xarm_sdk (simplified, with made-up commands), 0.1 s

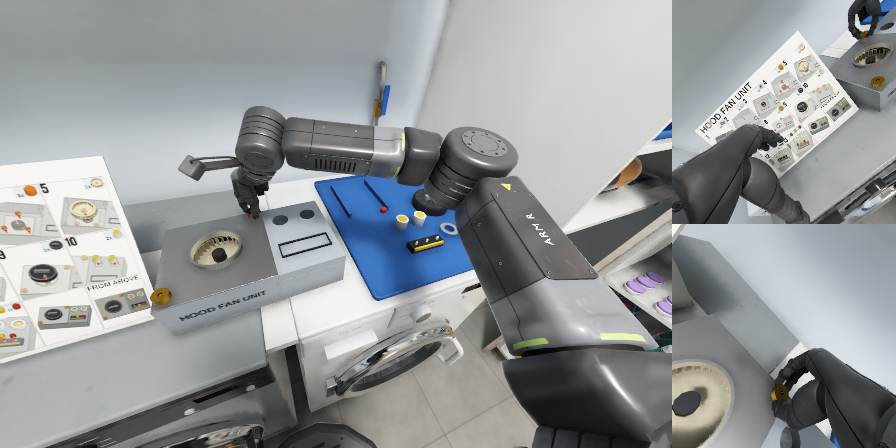R 582 2 112, -1 1 -100, 96 29 0, 18, tips 14 31 124, 24 63 125, 6 64 125, -10 41 57, -22 41 52. L 332 422 204, 0 0 -100, -100 9 0, 96, tips 15 12 123, 21 -106 124, 4 -106 125, -13 -107 122, -28 -104 102. Base. Head -20 35. Camera 143 -28 444, 69 -28 -67, -34 -94 5
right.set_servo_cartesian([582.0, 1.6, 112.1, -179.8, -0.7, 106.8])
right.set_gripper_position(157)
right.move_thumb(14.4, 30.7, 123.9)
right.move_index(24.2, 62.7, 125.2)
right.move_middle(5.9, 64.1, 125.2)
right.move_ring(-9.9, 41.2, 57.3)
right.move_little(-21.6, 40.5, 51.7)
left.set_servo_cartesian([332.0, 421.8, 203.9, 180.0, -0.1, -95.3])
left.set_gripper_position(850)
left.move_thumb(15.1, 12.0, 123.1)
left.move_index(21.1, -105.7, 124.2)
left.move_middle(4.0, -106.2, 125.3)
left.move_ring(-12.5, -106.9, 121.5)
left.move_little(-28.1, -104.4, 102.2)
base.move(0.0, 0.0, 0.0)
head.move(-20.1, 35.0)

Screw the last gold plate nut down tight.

right.set_servo_cartesian([582.0, 2.1, 112.0, -179.6, -0.2, 76.1])
right.set_gripper_position(23)
right.move_thumb(16.1, 39.8, 121.6)
right.move_index(22.9, 56.8, 123.8)
right.move_middle(5.7, 56.9, 122.4)
right.move_ring(-9.9, 42.2, 56.4)
right.move_little(-21.2, 40.6, 51.4)
left.set_servo_cartesian([331.7, 421.9, 203.8, 180.0, 0.0, -95.2])
base.move(-0.1, -0.1, 0.0)
